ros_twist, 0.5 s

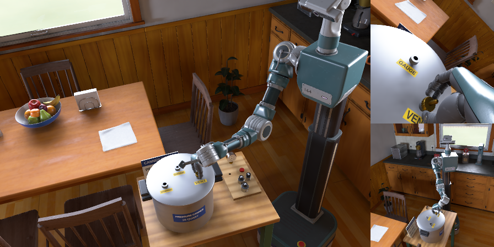R 576 -222 962, 1 1 -100, -39 -92 -1, 26, tips 14 24 124, 24 65 125, 6 65 124, -10 42 56, -22 42 51. Base. Camera 1223 572 2089, -47 -62 -63, -75 66 -9

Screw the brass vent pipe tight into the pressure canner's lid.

twist: {linear: {x: 0.003, y: 0.000, z: 0.001}, angular: {x: 0.00, y: -0.01, z: 0.59}}
gripper: {position: 0.024}
thumb: {thumb_x: 0.002, thumb_y: -0.001, thumb_z: -0.001}
index: {index_x: 0.000, index_y: 0.000, index_z: 0.000}
middle: {middle_x: 0.000, middle_y: -0.003, middle_z: 0.000}
ring: {ring_x: 0.000, ring_y: 0.000, ring_z: 0.000}
little: {little_x: 0.000, little_y: 0.000, little_z: 0.000}
cmd_vel: {linear: {x: 0.000, y: 0.000}, angular: {z: 0.000}}
